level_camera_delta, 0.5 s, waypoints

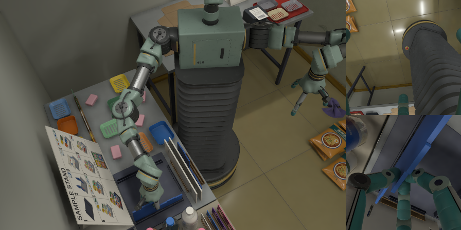R -134 1288 470, -3 100 -8, -47 6 88, 2, tips 0 -12 146, 5 5 146, -5 4 146. L 492 1041 796, 0 100 0, -67 1 -74, 142, tips 0 82 147, 71 -41 147, -71 -41 147. Base. Camera 1419, -3 82 58, 100 4 0

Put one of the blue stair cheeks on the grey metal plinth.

R502512501500500500498t500512494i485490490m515490490 L500500500 B500500500
